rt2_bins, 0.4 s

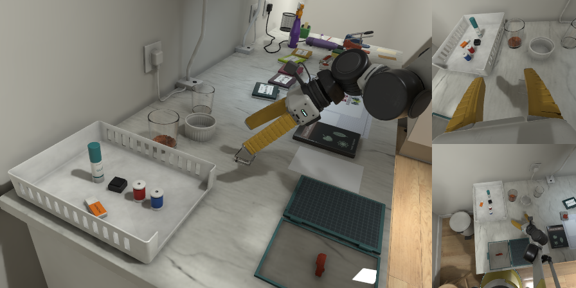R 555 257 109, 30 66 -69, 90 -43 -1, 89. Camera -25 560 509, 78 -30 -55, -31 -95 9

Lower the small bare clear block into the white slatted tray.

0 139 96 107 124 127 103 51
